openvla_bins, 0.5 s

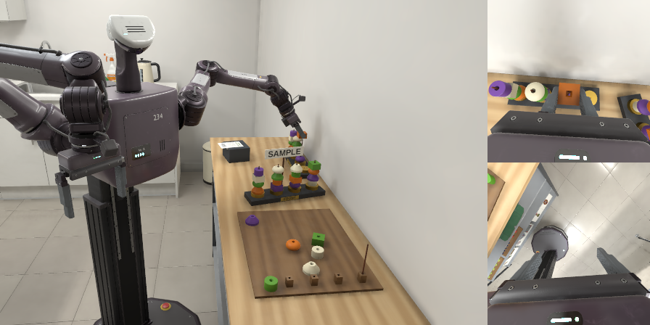R -313 81 776, -4 92 39, -62 28 -73, 110. L 272 -134 1711, 54 75 38, 12 38 -92, 37. Base. Camera 702, 3 -92 -38

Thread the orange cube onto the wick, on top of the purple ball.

127 128 128 128 128 128 255 131 164 143 128 128 128 64 128 128 128
